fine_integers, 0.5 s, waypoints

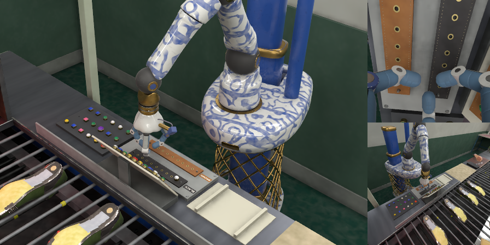R 395 -172 32, -1 -3 -100, 75 -66 1, 23, tips 0 -20 133, 17 10 132, -16 9 132. Base. Camera 1563 471 1068, -75 -34 -57, -42 91 2
39475,-17176,3238,28442,12859,-385,2251,0,-1963,13254,1659,967,13243,-1641,943,13217,0,0,0

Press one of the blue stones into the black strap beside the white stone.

31194,-35019,3203,28652,12239,-590,2289,0,-2003,13252,1646,1001,13215,-1663,965,13233,-2,-1,0
